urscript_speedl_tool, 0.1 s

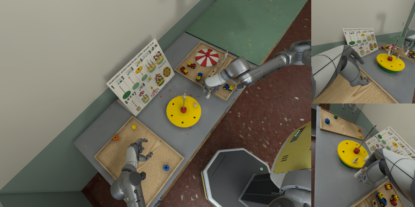R 199 884 493, -5 100 -1, -99 -5 -9, 4, tips 16 36 134, 17 63 135, 7 48 68, -11 46 61. L -144 840 181, 53 75 39, 40 18 -90, 31, tips 13 -18 134, 17 -84 135, 7 -47 80, -11 -44 71. Base. Camera 1013, -11 89 45, 99 13 0

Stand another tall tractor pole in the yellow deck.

speedl(in_tool([0.194, 0.142, -0.006, 0.01, -0.02, -0.03]), a=5) # right
rq_move(255) # right
set_thumb([0.000, 0.000, 0.000]) # right
set_index([0.000, 0.000, 0.000]) # right
set_middle([0.000, 0.000, 0.000]) # right
set_ring([0.000, 0.000, 0.000]) # right
speedl(in_tool([0.000, 0.000, 0.000, 0.00, 0.00, 0.00]), a=5) # left
rq_move(177) # left
set_thumb([0.000, 0.000, 0.000]) # left
set_index([0.000, 0.000, 0.000]) # left
set_middle([0.000, 0.000, 0.000]) # left
set_ring([0.000, 0.000, 0.000]) # left
set_base([0.000, 0.000, 0.00])
